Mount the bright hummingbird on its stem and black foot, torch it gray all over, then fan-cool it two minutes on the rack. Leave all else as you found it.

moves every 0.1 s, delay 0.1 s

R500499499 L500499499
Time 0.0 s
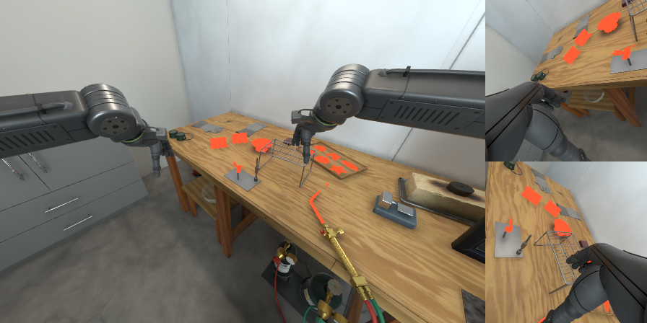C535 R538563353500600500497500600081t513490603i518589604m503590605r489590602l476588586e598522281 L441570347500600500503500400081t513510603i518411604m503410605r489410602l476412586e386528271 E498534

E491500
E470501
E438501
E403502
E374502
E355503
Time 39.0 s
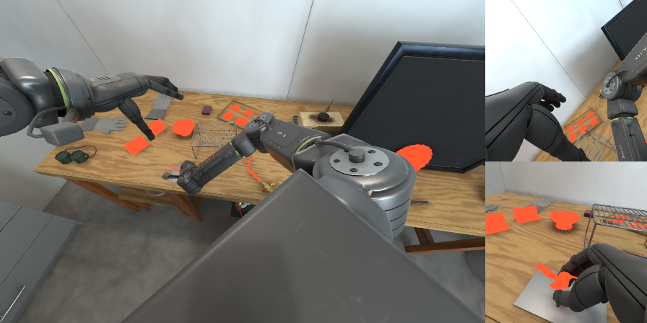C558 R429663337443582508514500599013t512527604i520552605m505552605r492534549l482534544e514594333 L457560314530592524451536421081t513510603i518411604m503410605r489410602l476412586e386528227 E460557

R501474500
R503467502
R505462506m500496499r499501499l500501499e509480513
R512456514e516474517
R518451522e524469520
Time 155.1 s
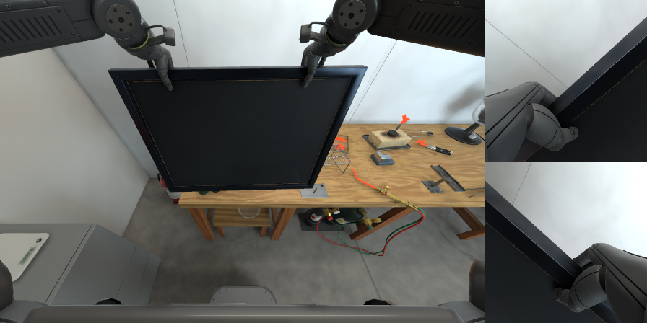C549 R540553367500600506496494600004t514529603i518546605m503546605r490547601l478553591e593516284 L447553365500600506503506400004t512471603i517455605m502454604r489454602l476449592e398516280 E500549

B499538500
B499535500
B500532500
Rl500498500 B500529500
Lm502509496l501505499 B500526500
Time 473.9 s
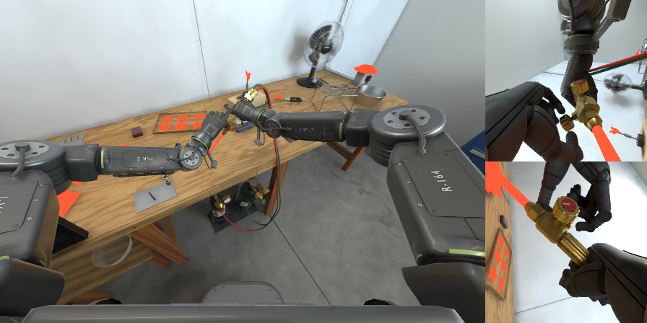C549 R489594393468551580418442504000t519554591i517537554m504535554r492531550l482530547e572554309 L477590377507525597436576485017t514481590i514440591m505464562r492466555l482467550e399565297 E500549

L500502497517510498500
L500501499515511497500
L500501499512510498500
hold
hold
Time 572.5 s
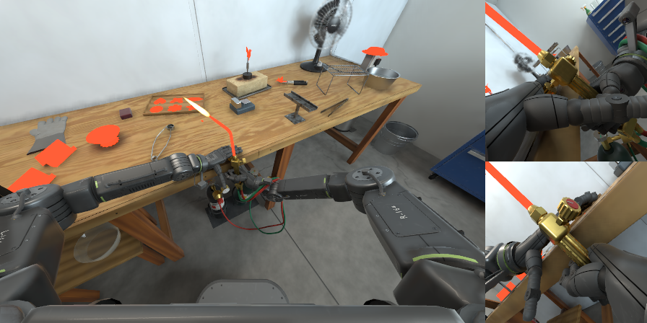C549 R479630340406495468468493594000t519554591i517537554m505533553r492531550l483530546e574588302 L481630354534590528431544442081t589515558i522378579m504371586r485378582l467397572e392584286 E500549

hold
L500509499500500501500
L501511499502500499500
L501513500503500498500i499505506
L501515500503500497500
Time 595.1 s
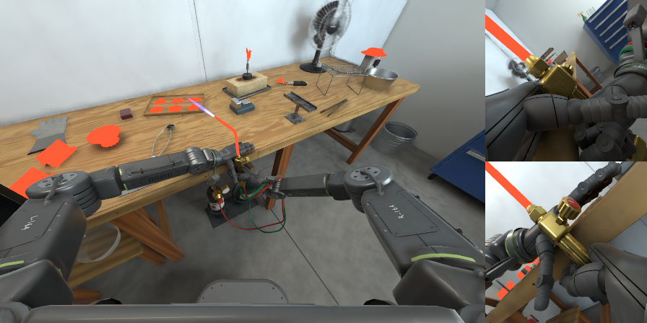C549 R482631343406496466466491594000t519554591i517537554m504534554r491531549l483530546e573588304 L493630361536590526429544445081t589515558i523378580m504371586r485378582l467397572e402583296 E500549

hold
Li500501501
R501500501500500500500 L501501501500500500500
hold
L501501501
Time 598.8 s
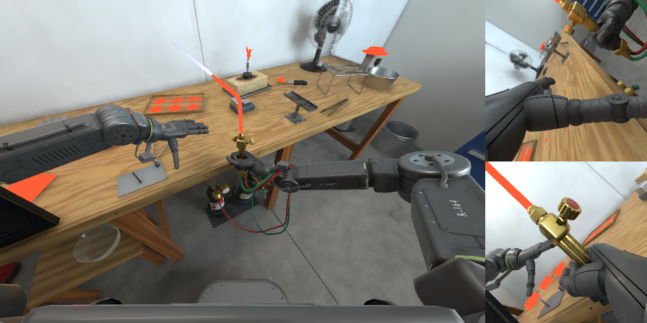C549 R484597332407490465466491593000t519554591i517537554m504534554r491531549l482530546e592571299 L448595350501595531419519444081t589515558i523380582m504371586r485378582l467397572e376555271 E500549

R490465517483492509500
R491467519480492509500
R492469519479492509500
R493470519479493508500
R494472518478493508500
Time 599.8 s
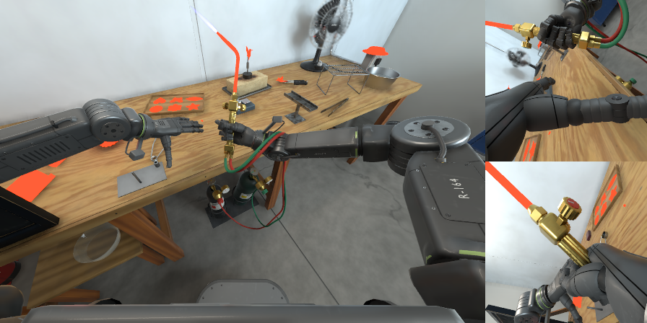C549 R478572346421451463446528579000t519554591i517537554m504534554r491531549l482530546e581557306 L445593349497595531419516444081t589515558i523380582m504371586r485378582l467397572e375554270 E500549

R496476517478494507500e486484505
R497477517477494507500 Le500497500
R497478517477494507500
R497478516477494507500 L501499499
R497479516478494507500
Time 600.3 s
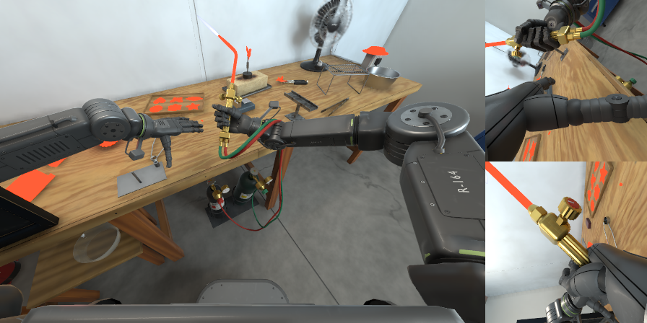C549 R477563353429434475436544563000t519554591i517537554m504534554r491531549l482530546e577551308 L445593349497595531419516444081t589515558i523380582m504371586r485378582l467397572e375553269 E500549

R498480516478494508500
R498480516478495508500
R498480515478494508500
R499481515478494508500
R499482515478494508500
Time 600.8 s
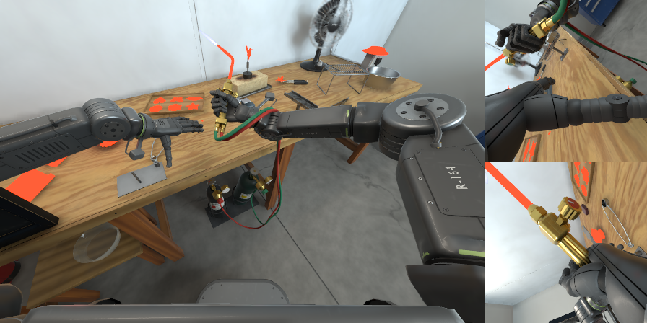C549 R476555361438422492427553542000t519554591i517537554m504534554r491531549l482530546e573548309 L445593349497595531419516444081t589515558i523380582m504371586r485378582l467397572e376553270 E500549

R499483515478494508500
R499484515478494508500
R500484515478495508500
R501485514478495509500
R501486514479495509500
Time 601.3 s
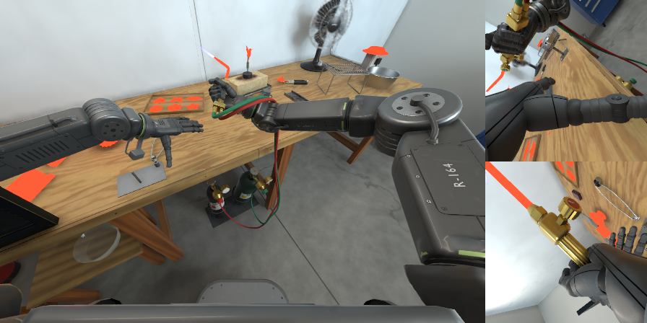C549 R476549369448416514417554517000t519554591i517537554m504534554r491531549l482530546e570546310 L445593349497595531419516444081t589515558i523380582m504371586r485378582l467397572e376553270 E500549

R501487513479494509500
R502488513479494509500e492496502
R502489513479495510500e493496501
R503490513479495510500
R503492513479496510500
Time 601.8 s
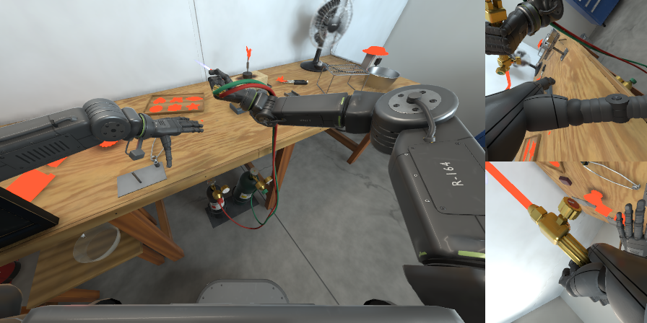C549 R476545374456416532411546498000t519554591i517537554m504534554r491531549l482530546e568546310 L445593349497595531419516444081t589515558i523380582m504371586r485378582l467397572e376553270 E500549

R504493513479495511500
R504494513479496511500
R505495513479496511500
R505496513479496511500
R506497512480496512500
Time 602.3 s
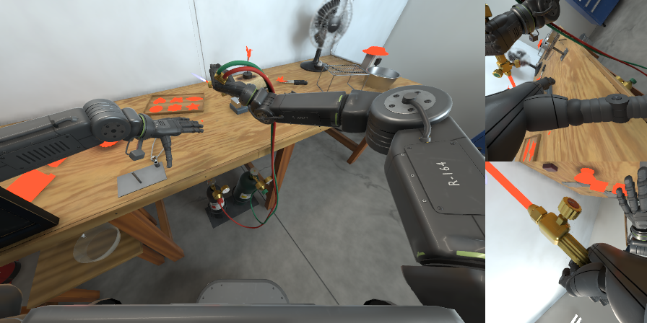C549 R477543381465422552406530482000t519554591i517537554m504534554r491531549l482530546e566546310 L445593349497595531419516444081t589515558i523380582m504371586r485378582l467397572e376553270 E500549

R506498511481496512500
R505498508486497509500
hold
hold
R501498499498500500500
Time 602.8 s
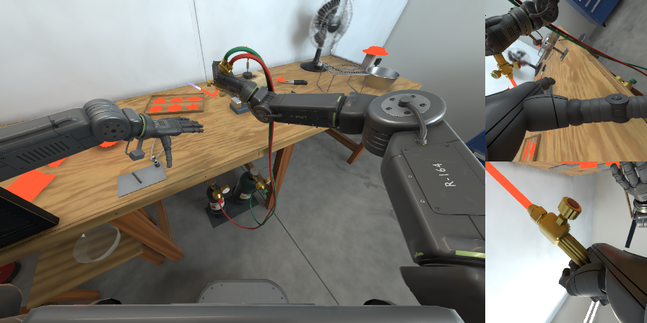C549 R479544385472432567405512472000t520554591i517537554m504534554r491531549l482530546e566548311 L445593349497595531419516444081t589515558i523380582m504371586r485378582l467397572e376553269 E500549

hold
hold
hold
hold
hold
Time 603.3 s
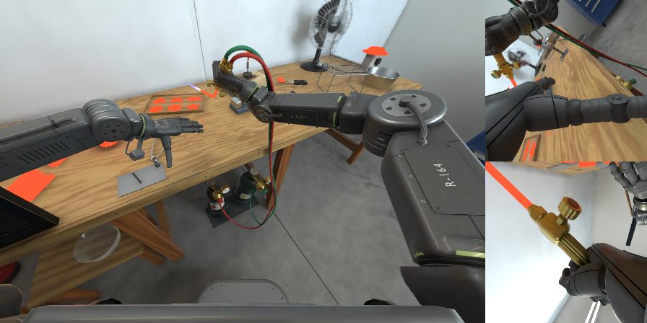C549 R479544386472432568405511472000t520554591i517537554m504534554r491531549l482530546e566548311 L445593349497595531419516444081t589515558i523380582m504371586r485378582l467397572e376553270 E500549

R502498498
L501498499
R502497498
R502497499
hold
hold
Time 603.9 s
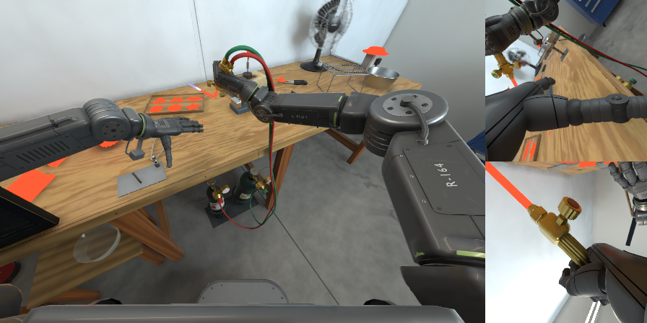C549 R480543385472432568405511472000t520554591i517537554m504534554r491531549l482530546e566548311 L445593349497595531419516444081t589515558i523380582m504371586r485378582l467397572e376553270 E500549

hold
hold
hold
hold
hold
hold
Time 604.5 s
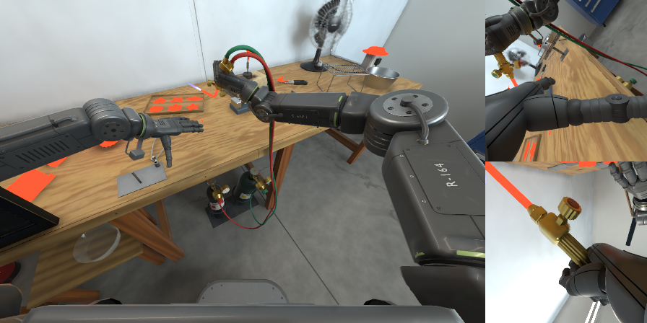C549 R480543386472432568405511472000t520554591i517537554m504534554r491531549l482530546e567548311 L445593349497595531419516444081t589515558i523380582m504371586r485378582l467397572e376553270 E500549

hold
hold
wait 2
R505494499499501503500 L505497505501501502500
R509490500498503507500 L509495512502502504500
R517483502497504513500 L515490522503503507500
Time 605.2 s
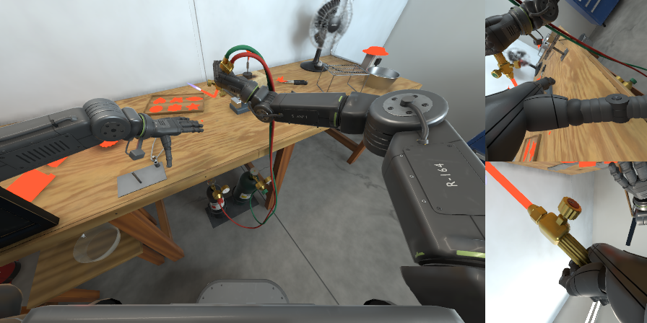C549 R480543386472432568405511472000t520554591i517537554m504534554r491531549l482530546e567548311 L446593349497595531419516444081t589515558i523380582m504371586r485378582l467397572e376553270 E500549

R523478504496506518500e506510500 L520486529504503509500
R528475505496507522500e507511499 L523482534505503510500
R532475505496508523500e507510499 L526479536505503510500
R535475505497508524500e506510499 L528477536505503509500
R538476505496509524500e508510498 L529475535506503508500
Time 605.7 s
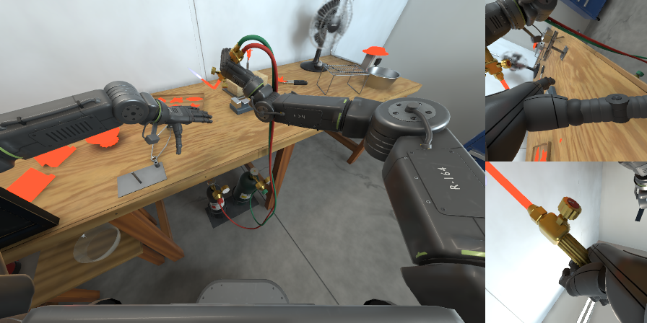C549 R490536388495432573403485480000t520554591i517537554m504534554r491531549l482530546e570552310 L453588361488593536415509448081t589515558i523380582m504371586r485378582l467397572e386549285 E500549

R542477506496509524500e507510499 L530475533506502507500
R545478506496510523500e510509497 L531474532506502507500
R548481506495510523500e510509497 L532473530506502506500
R552483506495511523500e512508495 L533473528506502506500
R554487506495511523500e512508496 L534472525506502505500
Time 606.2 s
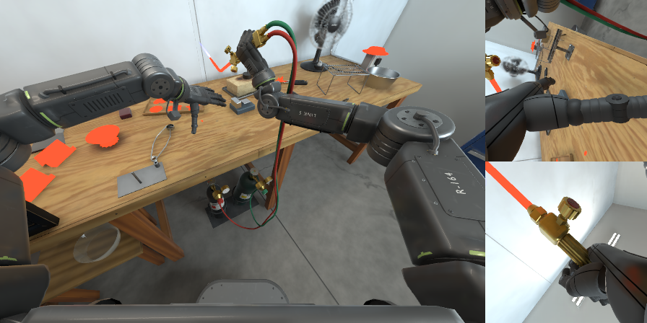C549 R505528390522438575410458491000t520554591i517537554m504534554r491531549l482530546e573555309 L463579374481589541413504451081t589515558i523380582m504371586r485378582l467397572e396544294 E500549

R557489506495512522500e514506495 L534473523505501505500
R559492505494512522500 L534473521505501505500
R562495504494512522500 L534474520505501504500
R564499503493512521500 L535474517504501503500
R565502502493512521500e516520492 L534476515504500503500
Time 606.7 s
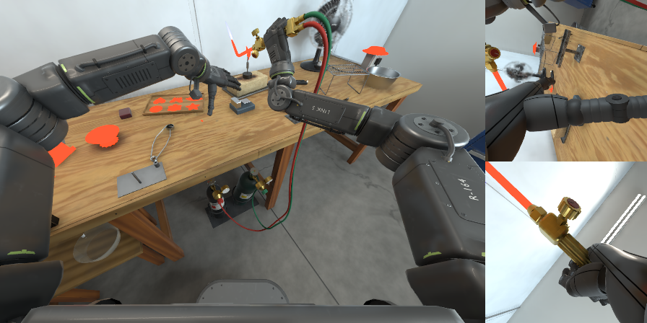C549 R527525393549453574426434508000t520554591i517537554m504534554r491531549l482530546e579557307 L475569384476585547412501452081t589515558i523380582m504371586r485378582l467397572e411539303 E500549

R566505501493513520500e515526491 L533476513504500502500
R565509499493512520500e514530490 L532478511503500502500
R565512497493512519500e514529489 L530479509503500502500
R564514496493512519500e512530488 L529481508
R563516494493512518500e510530488 L528482506502500501500
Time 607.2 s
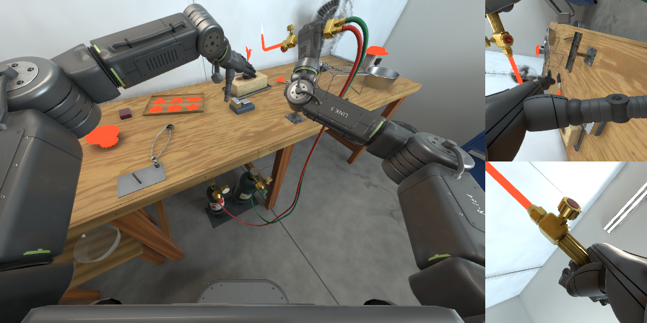C549 R553529394570476567448418524000t520554591i517537554m504534554r491531549l482530546e586566302 L487561390473582550412500453081t589515558i523380582m504371586r485378582l467397572e425535307 E500549

R562518493493512518500e509530487 L527483505502500501500
R561521491493512517500e508530486 L525485504502500501500
R560524489493511517500e507530486 L524486503502500501500
R559526487493511516500e506529485 L522487503
R558528485493511516500e505530484 L521488502
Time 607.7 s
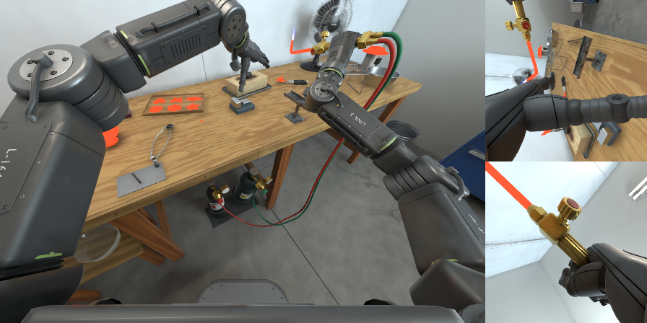C549 R577537392582499557472412538000t520554591i517537554m504534554r491531549l482530546e591577297 L498554392472581552412499452081t589515558i523380582m504371586r485378582l467397572e438532308 E500549

R555529483492511516500e502530484 L519489502
R553531482492510516500e501529484 L517490502501499500500
R551533480492510516500e499530484 L515490502
R549535479493510516500e497529484 L512491502502498499500
R541532481494508514500e495526487 L507492502
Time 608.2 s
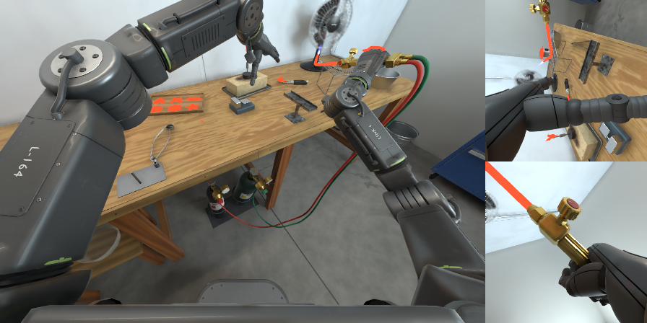C549 R599550386587521545496413549000t520554591i517537554m504534554r491531549l482530546e593589290 L505551394471580552412499452081t589515558i523380582m504371586r485378582l467397572e448531308 E500549

R531526484495507511500e496520489 L503494502
R518516489 L499496501501499499500
R509508493498503504500 L498497500
L498498499
hold
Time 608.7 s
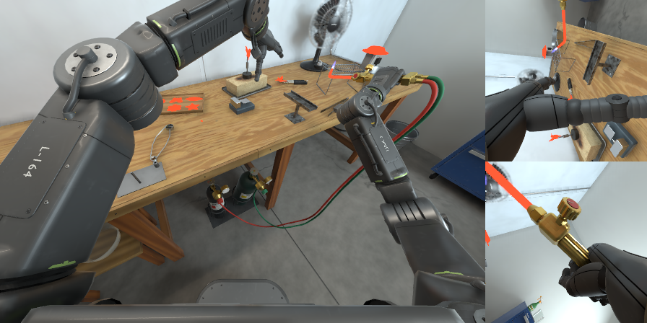C549 R612560380586535536512416554000t520554591i517537554m504534554r491531549l482530546e592596286 L507548395471580553413501451081t589515558i523380582m504371586r485378582l467397572e452530308 E500549

hold
R498497499500500501500
hold
hold
L497499497
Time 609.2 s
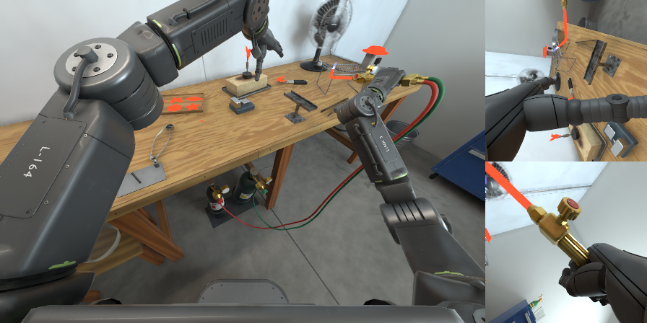C549 R612561380586536536513417554000t520554591i517537554m504534554r491531549l482530546e592596286 L507548396471580553413501450081t589515558i523380582m504371586r485378582l467397572e452530308 E500549

L496499497
hold
hold
hold
R499498498
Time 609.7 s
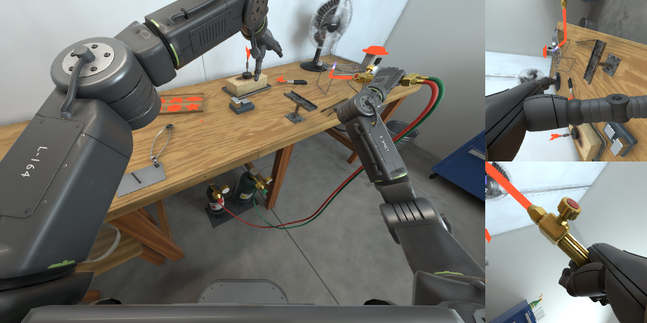C549 R612561380586536536513417554000t520554591i517537554m504534554r491531549l482530546e592596286 L507548395471580553413501450081t589515558i523380582m504371586r485378582l467397572e451530308 E500549

hold
hold
hold
B503504503
B511513512
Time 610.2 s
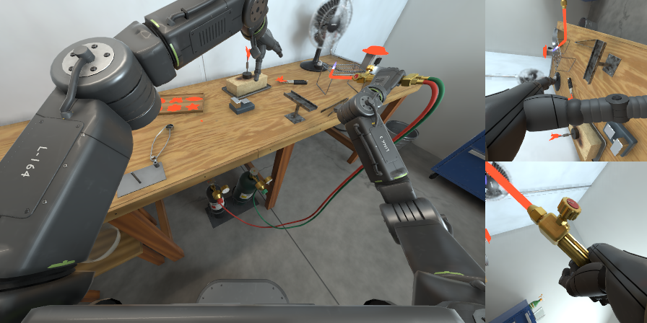C549 R612561380586536536513417553000t520554591i517537554m504534554r491531549l482530546e592596286 L507548395471580553413501450081t589515558i523380582m504371586r485378582l467397572e451530308 E500549

R497498500499500501500 B520525523
R493498502 B528536534
B534544541
B537549545
L500498496 B537549545
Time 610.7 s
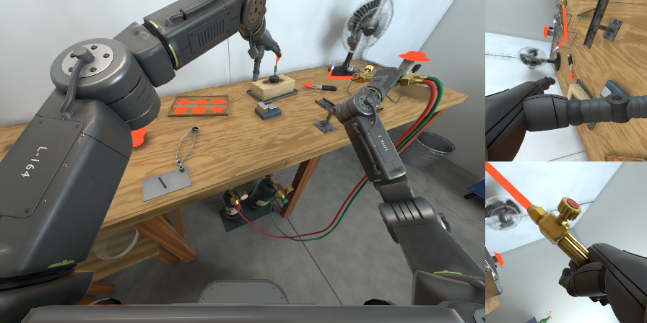C549 R611561380586537535513417554000t520554591i517537554m504534554r491531549l482530546e595596283 L506549396471580552413501450081t589515558i523380582m504371586r485378582l467397572e454530306 E500549

B535546542
B530539537
B523529528
B513517517
hold
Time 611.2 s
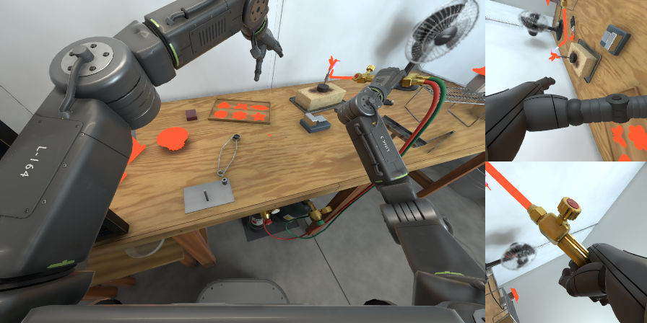C549 R612560379586537535513417554000t520554591i517537554m504534554r491531549l482530546e594596284 L507548395471580552413501451081t589515558i523380582m504371586r485378582l467397572e452530306 E500549

hold
hold
R499499500500499501500
hold
hold
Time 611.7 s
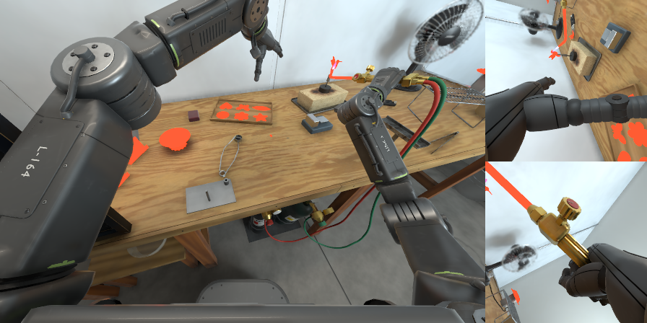C549 R612561380586537536513417554000t520554591i517537554m504534554r491531549l482530546e592596286 L507548395471580553413501450081t589515558i523380582m504371586r485378582l467397572e451530308 E500549

hold
hold
hold
hold
hold
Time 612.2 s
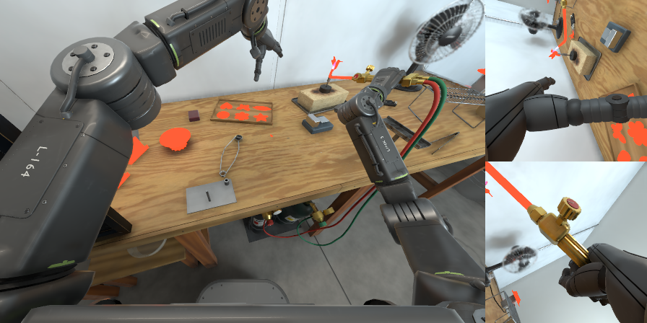C549 R612561380586537536513417554000t520554591i517537554m504534554r491531549l482530546e592596286 L507548395471580553413501450081t589515558i523380582m504371586r485378582l467397572e451530308 E500549

hold
hold
hold
hold
hold
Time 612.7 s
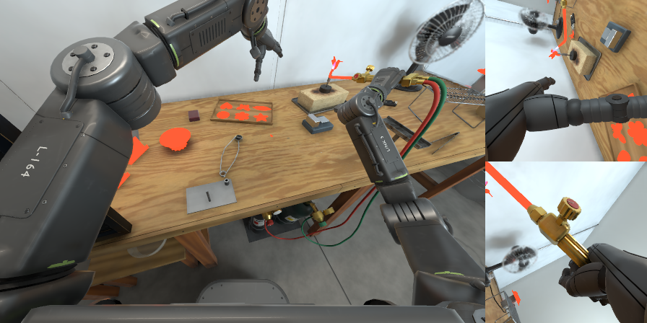C549 R612561380586537536513417554000t520554591i517537554m504534554r491531549l482530546e592596286 L507548395471580553413501450081t589515558i523380582m504371586r485378582l467397572e451530308 E500549

hold
hold
hold
hold
hold
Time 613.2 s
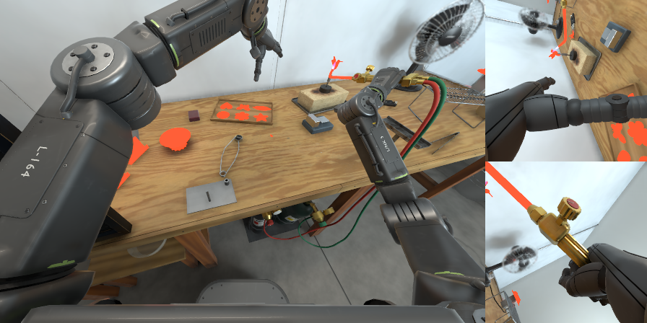C549 R612561380586537536513417554000t520554591i517537554m504534554r491531549l482530546e592596286 L507548395471580553413501450081t589515558i523380582m504371586r485378582l467397572e451530308 E500549

hold
hold
hold
hold
hold
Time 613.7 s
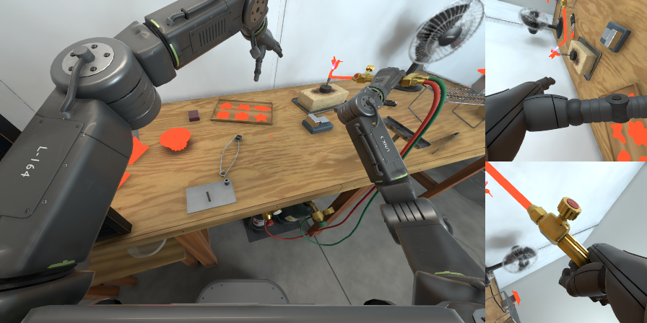C549 R612561380586537536513417554000t520554591i517537554m504534554r491531549l482530546e592596286 L507548395471580553413501450081t589515558i523380582m504371586r485378582l467397572e451530308 E500549

hold
hold
hold
hold
hold
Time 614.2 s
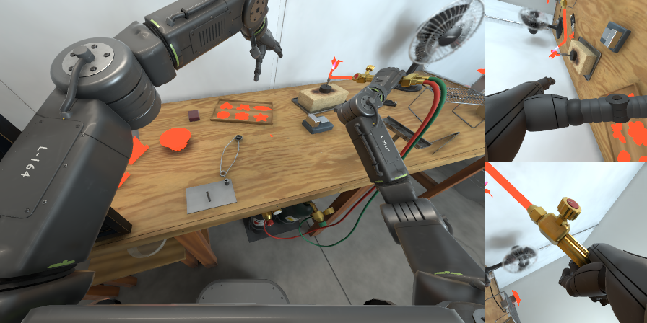C549 R612561380586537536513417554000t520554591i517537554m504534554r491531549l482530546e592596286 L507548395471580553413501450081t589515558i523380582m504371586r485378582l467397572e451530308 E500549

hold
hold
hold
hold
hold
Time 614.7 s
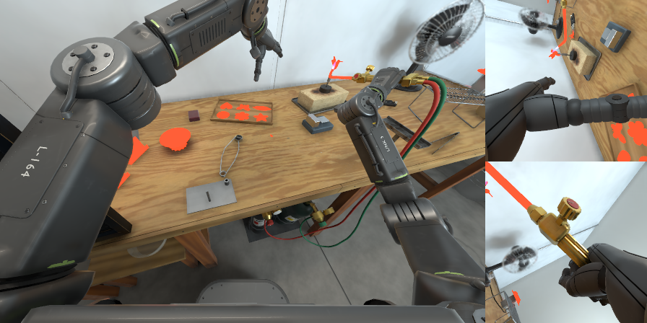C549 R612561380586537536513417554000t520554591i517537554m504534554r491531549l482530546e592596286 L507548395471580553413501450081t589515558i523380582m504371586r485378582l467397572e451530308 E500549

hold
hold
R494501501500503501500
R489504504500507500500e479505513
R481509508500512500500e463507521
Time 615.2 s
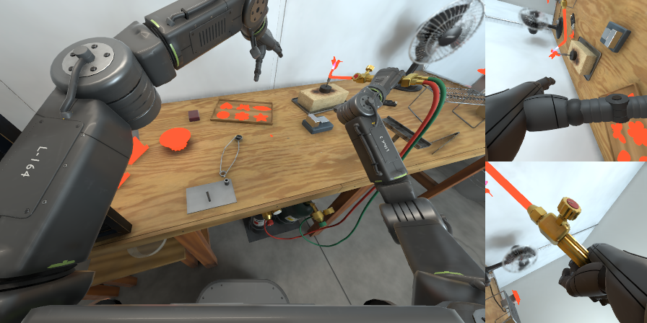C549 R611561381586537534515417553000t520554591i517537554m504534554r491531549l482530546e590596287 L507548395471580553413501450081t589515558i523380582m504371586r485378582l467397572e451530308 E500549

R475513511500515500500e451507527
R473514513500517500500e446503528
R476513515500516500500e447498526
R487507516e457493523
R497503516e469490518
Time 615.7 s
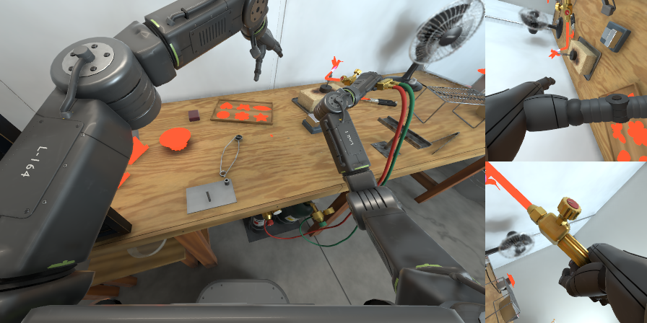C549 R604567385592536517524416549000t520554591i517537554m504534554r491531549l482530546e573597296 L507548395471580553413501450081t589515558i523380582m504371586r485378582l467397572e451530307 E500549

R504498514e480490513
R505496510e486492509
R503495505
R500494501
R499493499
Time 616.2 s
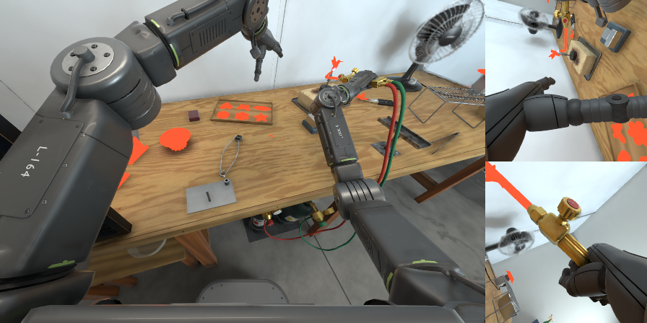C549 R605567389592536515525416549000t520554591i517537554m504534554r491531549l482530546e568595299 L507548395471580553413501450081t589515558i523380582m504371586r485378582l467397572e451530307 E500549

R499493498
R499493498
R499493498
R499493498
R499493498
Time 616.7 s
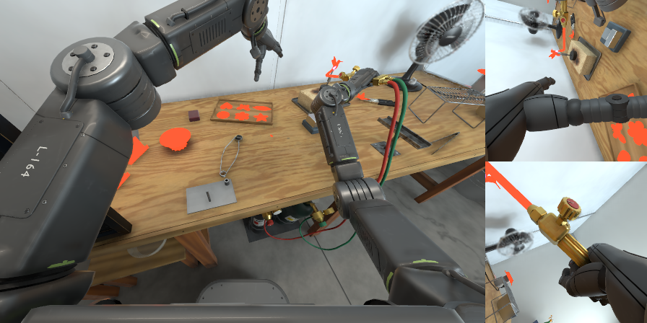C549 R605565389592536516525416549000t520554591i517537554m504534554r491531549l482530546e567595300 L507548395471580553413501450081t589515558i523380582m504371586r485378582l467397572e451530308 E500549

R499494498
R499494498
R499494498
R498493498
R498493498
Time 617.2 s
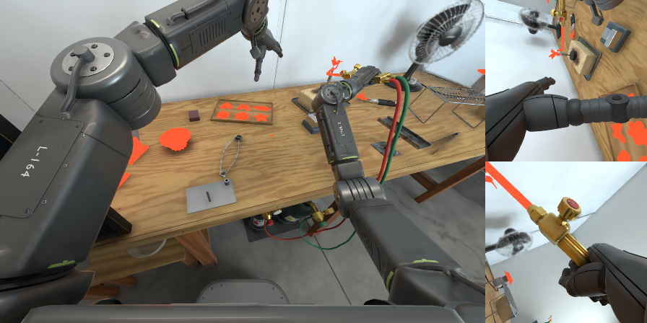C549 R606563389592536515525416549000t520554591i517537554m504534554r491531549l482530546e567594300 L507548395471580553413501450081t589515558i523380582m504371586r485378582l467397572e451530308 E500549

R498493498
R499494497
R499494497
R499495496
R499495496
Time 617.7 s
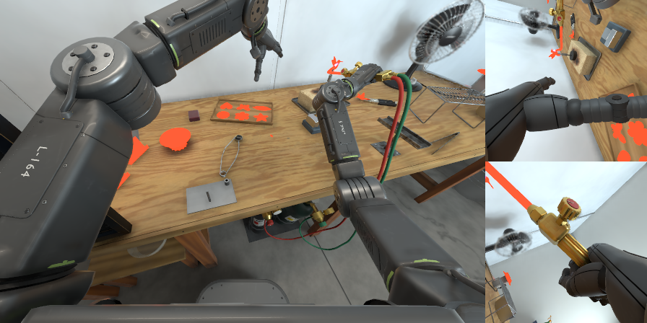C549 R606562389592536516525416549000t520554591i517537554m504534554r491531549l482530546e568594300 L507548395471580553413501450081t589515558i523380582m504371586r485378582l467397572e451530308 E500549

R499496496
R500496496e495501501
R500496495e493502501
R500496495e492503501
R500496494e494502500
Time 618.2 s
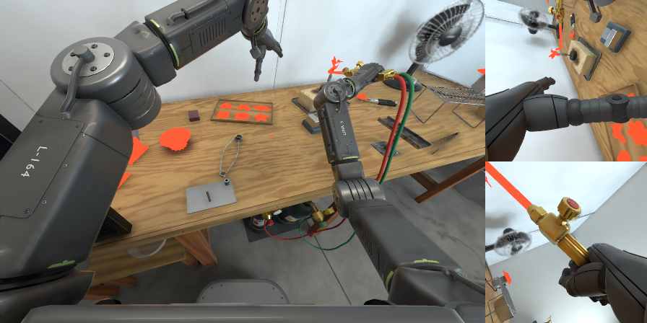C549 R606561388592536515525416549000t520554591i517537554m504534554r491531549l482530546e567595300 L507548395471580553413501450081t589515558i523380582m504371586r485378582l467397572e451530307 E500549

R499496495
R499497495
R499497495
R500497494
R500496494
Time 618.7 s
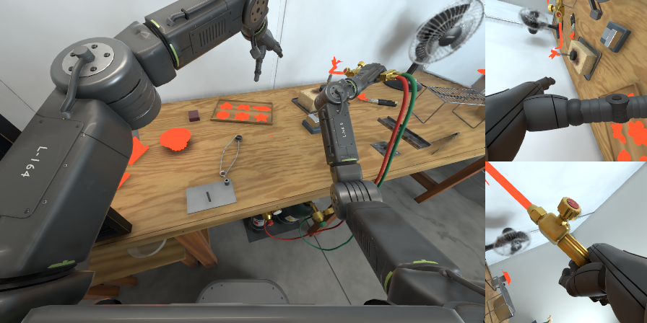C549 R606561387592536516525416549000t520554591i517537554m504534554r491531549l482530546e566596299 L507548395471580553413501450081t589515558i523380582m504371586r485378582l467397572e451530308 E500549

R500496494
R500496495
R500497495500501501500
R500497495
R500497495
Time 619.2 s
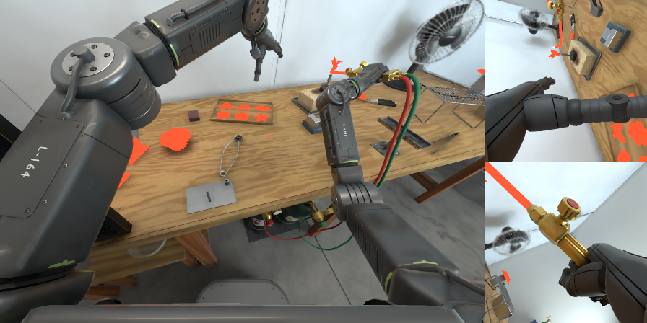C549 R607560385592536515525416549000t520554591i517537554m504534554r491531549l482530546e567597299 L507548395471580553413501450081t589515558i523380582m504371586r485378582l467397572e451530308 E500549

hold
R499497497
hold
hold
hold
